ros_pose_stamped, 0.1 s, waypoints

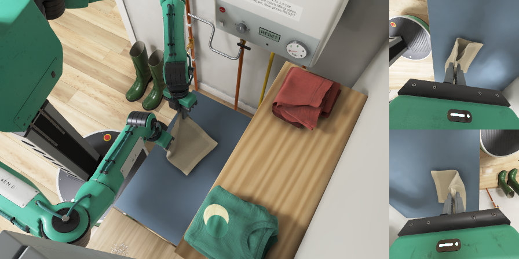R 496 66 1043, 17 14 -98, -97 20 -14, 6. L 511 187 1056, 9 -19 -98, 97 -21 13, 5. Base. Camera 816 -273 2142, -20 35 -91, 92 38 -6
right_pose: {position: {x: 0.4956, y: 0.0662, z: 1.0433}, orientation: {x: -0.632, y: 0.767, z: 0.000, w: 0.111}}
right_gripper: {position: 0.0061}
left_pose: {position: {x: 0.5113, y: 0.1870, z: 1.0563}, orientation: {x: 0.777, y: 0.621, z: -0.023, w: 0.101}}
left_gripper: {position: 0.0050}
base: {forward: 0.0000, left: 0.0000, turn_left: 0.000}

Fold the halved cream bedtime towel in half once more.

right_pose: {position: {x: 0.4912, y: 0.0666, z: 1.0393}, orientation: {x: -0.632, y: 0.767, z: 0.003, w: 0.113}}
right_gripper: {position: 0.0042}
left_pose: {position: {x: 0.5016, y: 0.1895, z: 1.0503}, orientation: {x: 0.776, y: 0.621, z: -0.025, w: 0.105}}
left_gripper: {position: 0.0000}
base: {forward: 0.0003, left: 0.0006, turn_left: 0.000}
